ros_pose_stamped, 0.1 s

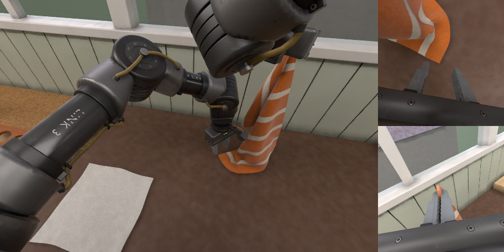R 575 -157 483, 80 -55 -26, -57 -82 0, 3. L 564 -48 72, 1 -10 -99, -65 75 -9, 43. Base. Head 9 46. Camera 130 12 627, 69 10 -72, 15 -99 0
right_pose: {position: {x: 0.5751, y: -0.1573, z: 0.4831}, orientation: {x: 0.758, y: -0.235, z: 0.581, w: 0.181}}
right_gripper: {position: 0.0035}
left_pose: {position: {x: 0.5643, y: -0.0475, z: 0.0720}, orientation: {x: 0.347, y: -0.937, z: 0.051, w: 0.013}}
left_gripper: {position: 0.0431}
base: {forward: 0.0000, left: 0.0000, turn_left: 0.000}
head: {pan: 0.150, tilt: 0.798}

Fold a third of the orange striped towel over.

right_pose: {position: {x: 0.5758, y: -0.1542, z: 0.4829}, orientation: {x: 0.759, y: -0.232, z: 0.582, w: 0.178}}
right_gripper: {position: 0.0049}
left_pose: {position: {x: 0.5640, y: -0.0445, z: 0.0719}, orientation: {x: 0.351, y: -0.935, z: 0.051, w: 0.013}}
